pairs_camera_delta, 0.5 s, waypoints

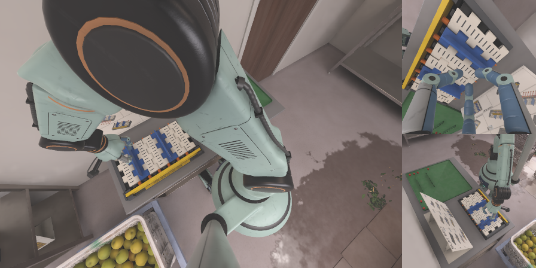R -305 78 549, 3 32 95, -69 -68 25, 27, tips 0 -21 146, 19 10 147, -19 11 147. Base. Head -34 68. Camera 1481, 0 -38 -92

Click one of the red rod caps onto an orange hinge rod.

position x=+103 y=-93 z=+37 rotation rx=+6.6 ry=+0.3 rz=-20.7 thumb thumb_x=+0 thumb_y=-1 thumb_z=+0 index index_x=+0 index_y=+0 index_z=+0 middle middle_x=+0 middle_y=+0 middle_z=+0 | base forward=+0 left=+0 turn_left=+0.0 | head pan=+0.1 tilt=-0.1
